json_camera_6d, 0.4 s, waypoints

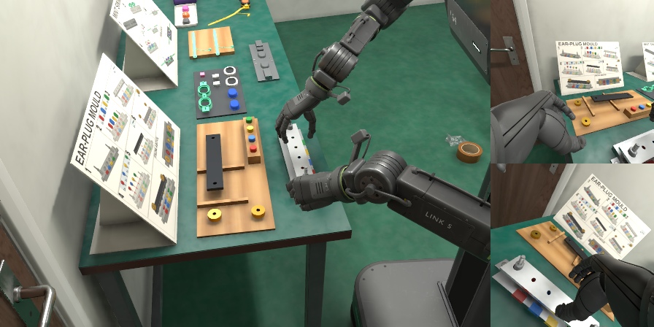R 127 -66 1144, 9 77 63, -99 15 -5, 48, tips 13 9 105, 18 70 105, 3 69 106, -10 69 102, -24 72 92. L 116 47 931, -4 13 99, 99 -15 6, 18, tips 12 -18 104, 13 -61 106, 5 -36 62, -9 -34 55, -18 -33 50. Base. Camera 812, -7 -75 -66
{"right": {"position": [0.127, -0.066, 1.144], "rotation": [0.135, 0.617, -0.775, -0.987, 0.151, -0.051], "gripper": 0.048, "thumb": [0.013, 0.009, 0.105], "index": [0.018, 0.070, 0.105], "middle": [0.003, 0.069, 0.106], "ring": [-0.010, 0.069, 0.102], "little": [-0.024, 0.072, 0.092]}, "left": {"position": [0.116, 0.047, 0.931], "rotation": [-0.158, -0.979, 0.128, 0.987, -0.152, 0.056], "gripper": 0.018, "thumb": [0.012, -0.018, 0.104], "index": [0.013, -0.061, 0.106], "middle": [0.005, -0.036, 0.062], "ring": [-0.009, -0.034, 0.055], "little": [-0.018, -0.033, 0.050]}, "base": [0.000, 0.000, 0.000]}

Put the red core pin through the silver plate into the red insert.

{"right": {"position": [0.127, -0.072, 1.139], "rotation": [0.135, 0.617, -0.775, -0.987, 0.153, -0.051], "gripper": 0.048, "thumb": [0.012, 0.008, 0.105], "index": [0.018, 0.070, 0.105], "middle": [0.003, 0.069, 0.106], "ring": [-0.010, 0.069, 0.102], "little": [-0.023, 0.072, 0.092]}, "left": {"position": [0.116, 0.048, 0.931], "rotation": [-0.150, -0.980, 0.127, 0.988, -0.145, 0.048], "gripper": 0.018, "thumb": [0.012, -0.017, 0.104], "index": [0.013, -0.061, 0.105], "middle": [0.005, -0.036, 0.063], "ring": [-0.009, -0.034, 0.055], "little": [-0.018, -0.033, 0.049]}, "base": [0.000, 0.000, 0.000]}
